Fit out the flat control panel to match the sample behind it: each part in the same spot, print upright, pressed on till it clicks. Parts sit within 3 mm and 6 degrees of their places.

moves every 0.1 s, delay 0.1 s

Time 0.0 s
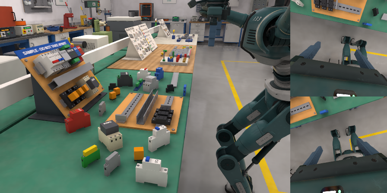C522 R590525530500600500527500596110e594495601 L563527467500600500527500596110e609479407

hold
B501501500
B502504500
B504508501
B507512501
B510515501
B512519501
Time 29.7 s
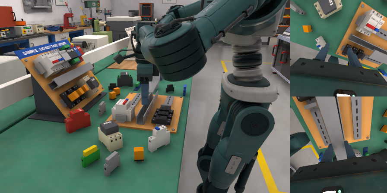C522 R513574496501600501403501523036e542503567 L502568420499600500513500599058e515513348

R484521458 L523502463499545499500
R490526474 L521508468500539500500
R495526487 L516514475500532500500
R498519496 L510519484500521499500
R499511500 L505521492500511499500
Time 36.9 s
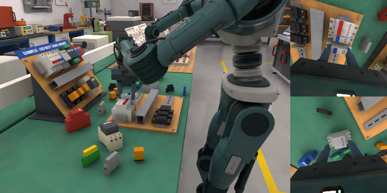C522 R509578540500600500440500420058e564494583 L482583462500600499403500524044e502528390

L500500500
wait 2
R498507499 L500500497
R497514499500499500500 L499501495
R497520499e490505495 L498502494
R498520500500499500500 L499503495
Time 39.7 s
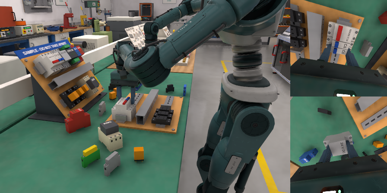C522 R508573539500600500441500419044e564492583 L481587459500600499403500524044e504529388

L500499499500500500514
R500499499 L500500499500500500510
R499495497500501500500
R497489492500504500500 L501501500
R493479479500510500500 L501496500
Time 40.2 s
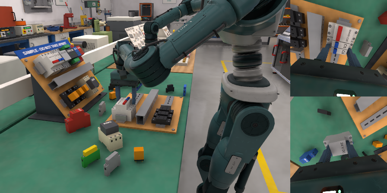C522 R508572538500600500440500420044e564492583 L481586459500600499403500524054e504529388

R488472465500516500500 L501489500
R483475452500522500500e462494482 L500476496500502500500
R480484444500526500500e453499473 L501465491500504500480
R479493439500528500500e450503466 L504462478500510500500
R479498438500529500500 L508468464500517499500
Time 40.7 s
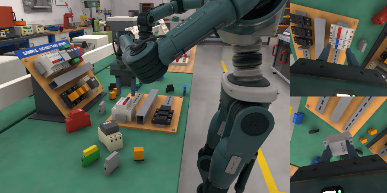C522 R500561516500600500415500447044e549490575 L482575457500600500404500528044e502526386

R479499438500529500500 L510480450500524499500
R479502438500529501500 L512492441500528500500
R479509439500529501500 L513499437500530500500
R480517441499528501500e471515448 L513501436499531499500
R482528448499525500500e479518451 L513501436499531499500
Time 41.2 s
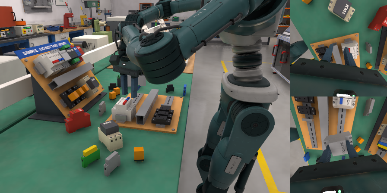C522 R489564483501600500400501497044e526495551 L487567428499600500427499569034e508518359

R485535459500520500500 L513502436500531499500
R491536474500513501500 L513506437500531499500
R496531487500507501500 L513512439500530499500
R499522497 L511523447500526500500
R499512501 L508531457500521500500
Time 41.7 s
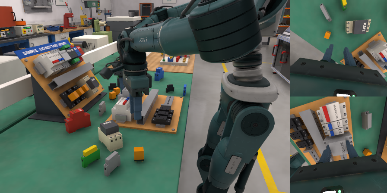C522 R484580467501600500403501523044e519505531 L494571395500600500475500597034e529501333

L505533472500514500500
L503530486500507500500
L500521496
L500511499
L500503500499500500500
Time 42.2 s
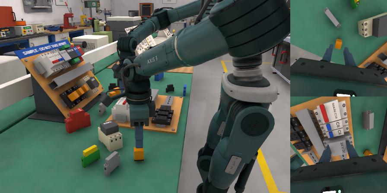C522 R484582467500600500403500523044e520507531 L496586384500600501492499600034e535498329

L500501500
hold
hold
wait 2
R500500497 L500506500
R499501494500500501500 L500512500
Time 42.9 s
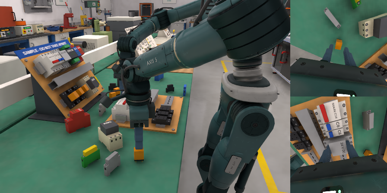C522 R484582467500600500403500523044e520507531 L496586384500600500492500600034e535499329

R499502494 L500518499500501500500
R499502496 L500519499
R499502497499499500500 L500515500
R500503498 L500509500500500500477
R500505500 L500504500
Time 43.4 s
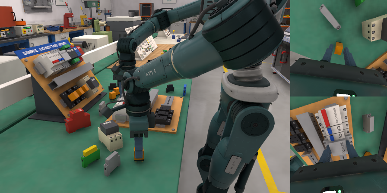C522 R483583465500600500403500523044e519508528 L496594384500600500493500600034e534503331

R501507499500500500500 L500502500
R500509499
R500510499
R500512499
R500513499
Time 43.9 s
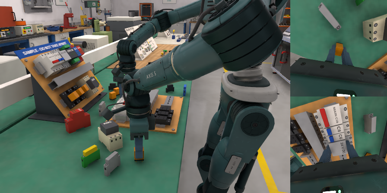C522 R483585465500600500403500522044e520509528 L496595384500600500493500600020e533504331

hold
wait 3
L497501499
hold
R500513499
hold
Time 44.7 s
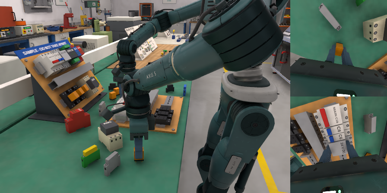C522 R483585465500600500403500522044e520509528 L496595384500600500493500600020e533504331

hold
R500507499 L499495500
R500502499 L499488500
R500500499 L499477499
R500498499 L500470499
R500497499 L501471500
L501478500
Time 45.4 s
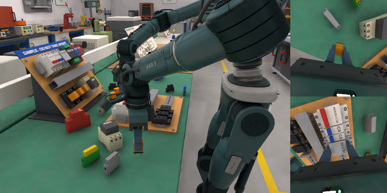C522 R483585465500600500403500522044e520509528 L495586384500600500493500600020e535499329

L500488499
L500496500
hold
hold
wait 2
L502500500
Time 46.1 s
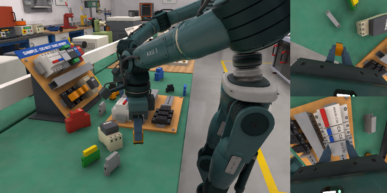C522 R483585465500600500403500522044e520509528 L495580384500600500493500600020e536496328

hold
hold
hold
R500499499500500500514 L502496502
R500500499500500500509 L503489507500501500500
L507479518500503500500
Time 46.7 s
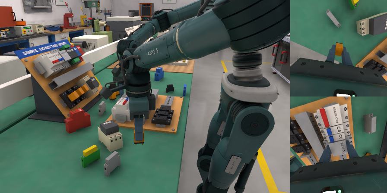C522 R483585465500600499403500522047e520509528 L496580384500600500493500600020e536496328

L512472530500506500500
R500497502 L516475542500508500500e481512511
R500490501500501500500 L519485550500509500500e472523519
R500476503500503500500e497485508 L520493553500509500500e466531528
R500465507500506500504e497479513 L521498554500509500500e466535535
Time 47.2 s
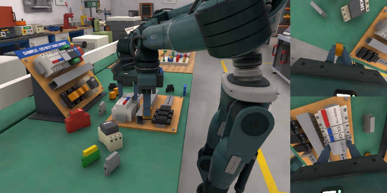C522 R483583465500600500403500523053e519508528 L503569402500600500504500600020e529501333

R498464517500514500500 L521503554500509500500e466536542
R496472529500524500500 L521508553500509500500
R495484541500534500500 L517517546500508500500
R494493547500540500500 L514524537501506500500
R495499550500543499500 L509529523501504500500
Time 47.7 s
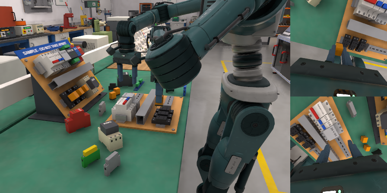C522 R481568476499600500416499555057e521500540 L513572430500600500520500598020e513520355

R494500551500544500500e518498532 L504528512
R494501552500544500500e518496530 L502520504
R494500552500544500500 L501510501
R494500552500544500500 L500504500
R494500552500544500500
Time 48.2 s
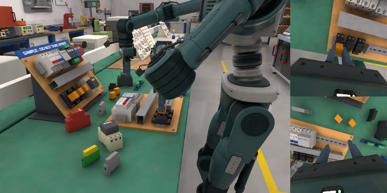C522 R478568504499600500481500598057e531500557 L516583436500600500523500597020e513527361

R494500551500544499500
R494500551500544499500
R493500551501544500500e514496514
R494500552501544500500e513495513
R494500551500544500500e513498511
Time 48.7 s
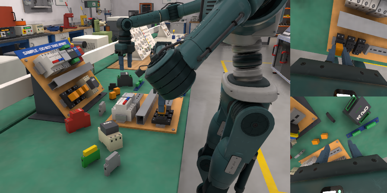C522 R475568531500600500559500581057e540500567 L516584436500600500523500597020e513527361

R494502550500543500500e510500508
R494508543500537500500
R496515534501530500500
R498521522501519500500
R498522512500509501500
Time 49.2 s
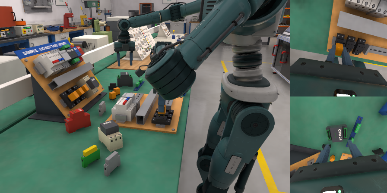C522 R472571555501600500598499522057e544500570 L516584436500600500523500597020e513527361

R499516504500503501500
R500509501
R500504499
hold
hold
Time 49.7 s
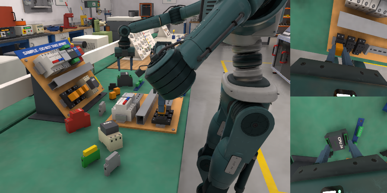C522 R472578558500600500599500514057e544504569 L516584436500600500523500597020e513527361

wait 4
L500499500
hold
hold
hold
R499501500 L499501501
R498503499 L499503501500501500500
R497507498 L500504501
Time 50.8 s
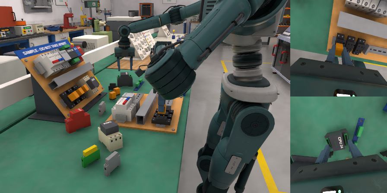C522 R471578558500600500599500514057e544504569 L516583436500600500523500597020e513527361

R497511498500499500500 L500505500
R498515498 L500507500
R500516500 L500510500
R500513500 L500510500
R500508500500500500477 L500510500
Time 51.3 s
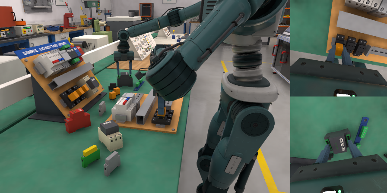C522 R470584557500600500599500515057e542507566 L516586436500600500524500597020e514528361

R499504499 L500509500
L500507500
hold
hold
hold
R500496501 L500504500
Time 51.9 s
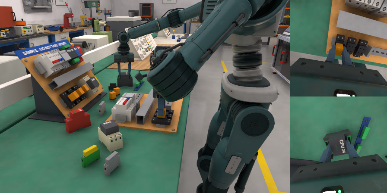C522 R470586557499600500599501515044e542508566 L516587436500600500524500597020e514528361

R500489500 L500501500
R499476500 L500500500
R500468499e503482509 L500499500500500500500
R500468500
R500476500
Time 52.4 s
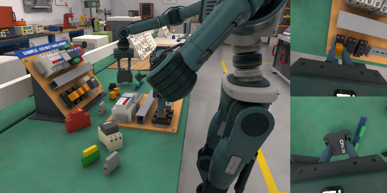C522 R470578557500600500599500515044e543504568 L516587436500600500524500597020e514528361

R500486500
hold
hold
hold
R501495498500498500500 L500499500500500500514
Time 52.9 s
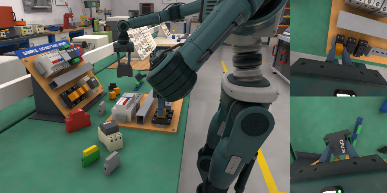C522 R470571557500600500599500515044e544501570 L516587436500600500524500597020e514528361

R501489494500494500500 L500500500500500500510
R503478485500485500500 L500500500
R505471476500476500500 L500500500
R507474467500467500500 L500496500
R508483461500460499500 L500489500
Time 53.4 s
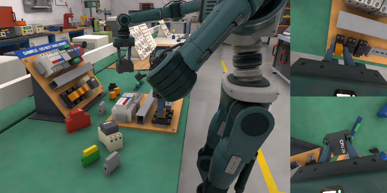C522 R472562550500600500591500540044e544498571 L516587436500600500524500597030e514528361

R508493457500457499500e493495495 L499478499500502500500
R508497457500456500500e492496494 L497470497500506500528
R509499457499456500500e490499492 L491473493500514500500
R509500457499456499500e489501490 L485481489500523500500
R509500457500457499500e487501488 L479490486500532500500
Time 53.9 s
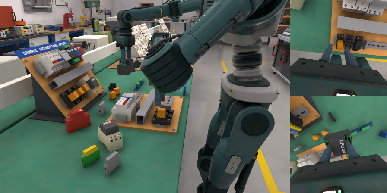C522 R477559527500600500535500594044e541496569 L513575435500600500538500593044e511523360

R509499457500457500500e485499486 L475497483499538500500
R509499457500457500500 L473500482499540500500
R508499457499456500500 L472500482500541500500
R509501457499456499500 L472500482500542500500
R509502457500456499500 L473500482500542500500e501482489
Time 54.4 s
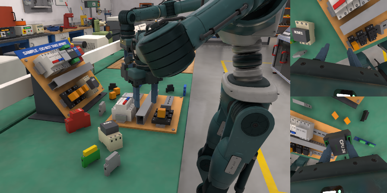C522 R481559504500600500456500590044e533496561 L499574426500600500589500546058e510513352

R509508457500457500500 L473500482500542500500e501483490
R508516459500458500500 L472500481500542500500e502486492
R507528464500463500500 L473500482500541500500e502489493
R506535471499470500500 L473500482500541500500e501490495
R504535482499481500500 L473500482500542500500e501491495
